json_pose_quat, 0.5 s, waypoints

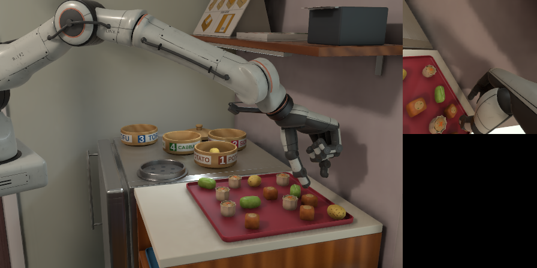R 667 -602 89, 12 -26 -96, 99 -2 13, 27, tips 21 33 177, 21 101 178, 9 62 105, -14 58 93, -30 56 84. Base. Camera -117 -1175 440, 59 77 -26, 79 -61 0
{"arm": {"position": [0.667, -0.602, 0.089], "rotation": [0.137, 0.711, 0.688, -0.050], "gripper": 0.027, "thumb": [0.021, 0.033, 0.177], "index": [0.021, 0.101, 0.178], "middle": [0.009, 0.062, 0.105], "ring": [-0.014, 0.058, 0.093], "little": [-0.030, 0.056, 0.084]}, "base": [0.000, 0.000, 0.000]}

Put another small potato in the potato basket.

{"arm": {"position": [0.661, -0.667, 0.071], "rotation": [0.157, 0.682, 0.712, -0.056], "index": [0.021, 0.100, 0.178], "middle": [0.008, 0.062, 0.106], "little": [-0.030, 0.055, 0.085]}}
